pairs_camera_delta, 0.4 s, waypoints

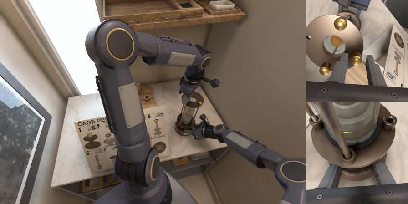R 221 160 874, -48 5 87, 74 -52 43, 50. L 158 -11 671, 0 64 76, -60 61 -52, 30. Base. Head 54 50. Camera 1540, 0 -64 -77

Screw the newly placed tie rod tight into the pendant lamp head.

R: position x=-1 y=+6 z=+5 rotation rx=-0.5 ry=+0.3 rz=-0.4 grip=+1 | L: position x=+0 y=+3 z=+4 rotation rx=+0.4 ry=-2.0 rz=-2.3 | base forward=+0 left=+0 turn_left=+0.0 | head pan=-0.2 tilt=+0.0
